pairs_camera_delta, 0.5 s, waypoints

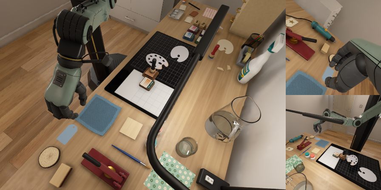R -229 45 503, -7 51 86, -45 75 -48, 30, tips 19 32 148, 27 81 150, 5 81 150, -16 81 145. Camera 641, 6 -52 -85

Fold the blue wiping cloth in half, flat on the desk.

position x=-8 y=+59 z=+91 rotation rx=+0.0 ry=+0.2 rz=+0.4 grip=+1 thumb thumb_x=+0 thumb_y=+0 thumb_z=+0 index index_x=+0 index_y=+0 index_z=+0 middle middle_x=+0 middle_y=+0 middle_z=+0 ring ring_x=+0 ring_y=+1 ring_z=+0
